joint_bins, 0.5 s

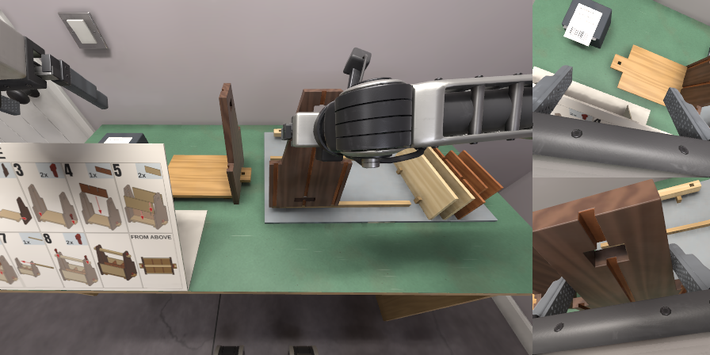R joints 93 37 -89 135 -137 95 95, 439 -94 222, 77 2 -64, 2 -100 0, 103. L joints 139 79 -107 134 -96 90 62, 390 310 316, 60 11 -79, 16 -99 -1, 110. Torso joints 469. Base. Head 0 49. Camera 118 0 459, 66 0 -75, 0 -100 0

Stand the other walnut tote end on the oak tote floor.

157 139 160 127 153 96 90 218 133 112 136 125 141 129 126 255 127 128 128 128 128 128
